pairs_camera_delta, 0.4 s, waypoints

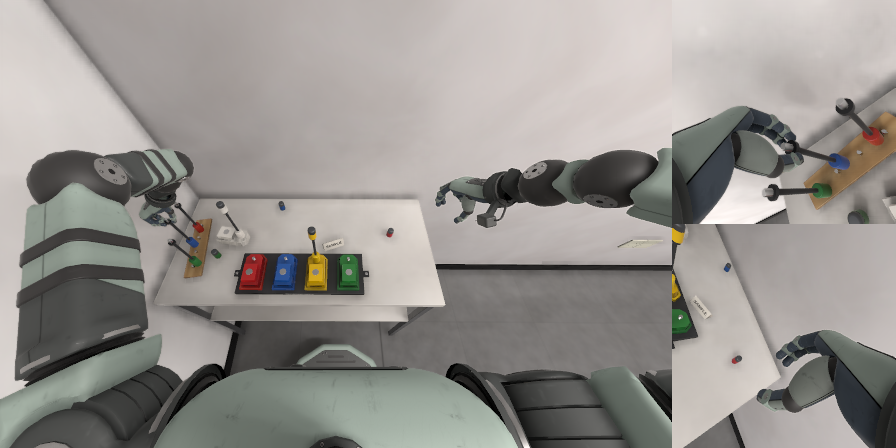R 270 -33 533, 0 56 83, -42 -76 50, 43, tips 13 11 104, 20 67 106, 6 67 105, -8 34 55. L -516 -9 691, 1 56 83, 98 -15 10, 13, tips 13 -27 105, 20 -54 105, 5 -53 105, -8 -34 51. Base. Head 0 56. Camera 1556, 0 -56 -83

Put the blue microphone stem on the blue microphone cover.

R: position x=+0 y=+0 z=+0 rotation rx=+0.0 ry=-0.1 rz=+0.0 grip=+1 thumb thumb_x=+0 thumb_y=+0 thumb_z=+0 index index_x=+0 index_y=-1 index_z=+0 middle middle_x=+0 middle_y=-1 middle_z=+0 ring ring_x=+0 ring_y=+0 ring_z=+0 | L: position x=+79 y=-9 z=-38 rotation rx=-0.2 ry=-15.1 rz=-22.0 grip=-13 thumb thumb_x=+1 thumb_y=-12 thumb_z=-3 index index_x=-1 index_y=+5 index_z=-1 middle middle_x=+0 middle_y=+5 middle_z=-2 ring ring_x=+0 ring_y=+0 ring_z=-3 | base forward=+0 left=+0 turn_left=+0.0 | head pan=-0.3 tilt=-0.3
